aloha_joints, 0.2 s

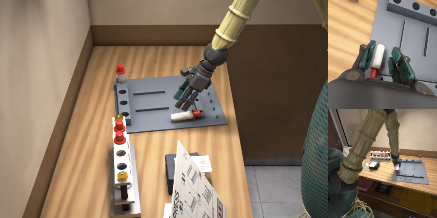R joints 151 18 5 130 8 6 138, 669 -211 99, 47 22 -85, 43 -90 0, 44. Torso joints 588. Base. Camera 200 1129 1088, 30 -75 -59, -93 -37 -2
[2.630, 0.307, 0.083, 2.263, 0.140, 0.101, 2.405, 0.39, 0.588, 0.000, 0.000, 0.000]

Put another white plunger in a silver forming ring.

[2.622, 0.365, 0.097, 2.287, 0.117, 0.171, 2.387, 0.39, 0.588, 0.000, 0.000, 0.000]
